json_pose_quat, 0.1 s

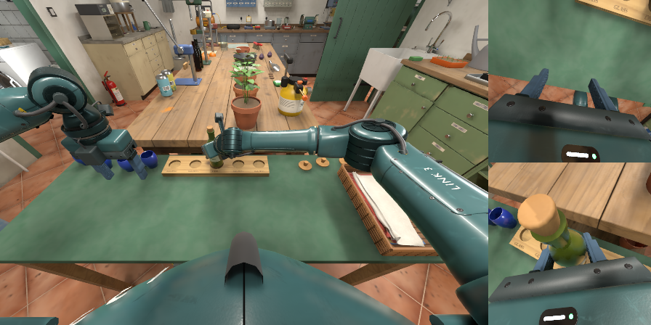R 588 120 896, 63 44 -64, 58 -82 0, 52. L 384 302 983, 0 0 -100, 0 -100 0, 78. Base. Head 0 45. Camera 111 0 1297, 71 0 -71, 0 -100 0
{"right": {"position": [0.588, 0.120, 0.896], "rotation": [0.126, -0.863, -0.275, -0.404], "gripper": 0.052}, "left": {"position": [0.384, 0.302, 0.983], "rotation": [0.002, 1.000, 0.000, 0.001], "gripper": 0.078}, "base": [0.000, 0.000, 0.000], "head": [0.000, 0.785]}

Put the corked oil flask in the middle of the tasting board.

{"right": {"position": [0.588, 0.120, 0.893], "gripper": 0.045}, "left": {"position": [0.383, 0.302, 0.983]}, "head": [0.002, 0.783]}
